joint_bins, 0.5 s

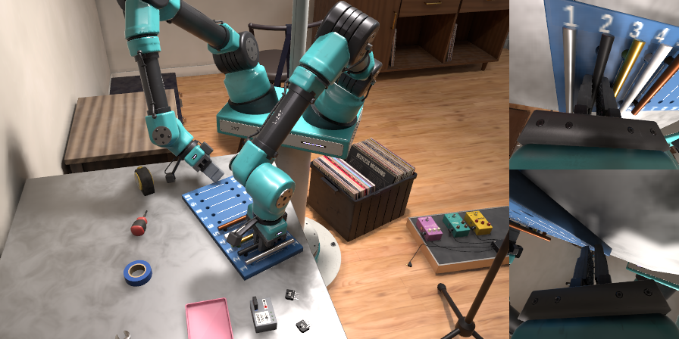R joints 0 44 117 60 36 -5, 477 -83 33, -1 77 -63, -77 -41 -50, 6. L joints -11 53 90 -18 45 -12, 676 132 33, -8 -11 -99, -60 -79 13, 11. Camera 1380 376 824, -74 -28 -61, -35 93 0

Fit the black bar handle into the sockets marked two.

128 128 128 128 128 129 29 128 128 128 128 128 128 58
